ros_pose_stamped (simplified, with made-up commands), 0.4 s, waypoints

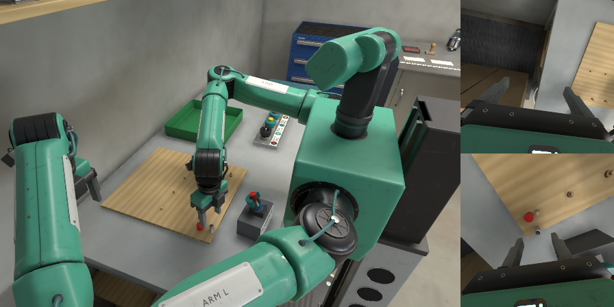R 368 87 86, -1 -1 -100, -31 -95 1, 56. L 570 341 278, 1 0 -100, 0 -100 0, 110. Camera 118 619 767, 27 -75 -60, -94 -35 2
right_pose: {position: {x: 0.3684, y: 0.0871, z: 0.0864}, orientation: {x: 0.987, y: -0.159, z: -0.002, w: 0.006}}
right_gripper: {position: 0.0556}
left_pose: {position: {x: 0.5704, y: 0.3410, z: 0.2779}, orientation: {x: 1.000, y: 0.000, z: 0.005, w: 0.000}}
left_gripper: {position: 0.1100}

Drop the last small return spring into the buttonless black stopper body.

right_pose: {position: {x: 0.3659, y: 0.0864, z: 0.0452}, orientation: {x: 0.987, y: -0.159, z: -0.002, w: 0.005}}
right_gripper: {position: 0.0248}
left_pose: {position: {x: 0.5705, y: 0.3412, z: 0.2777}, orientation: {x: 1.000, y: 0.000, z: 0.005, w: 0.000}}
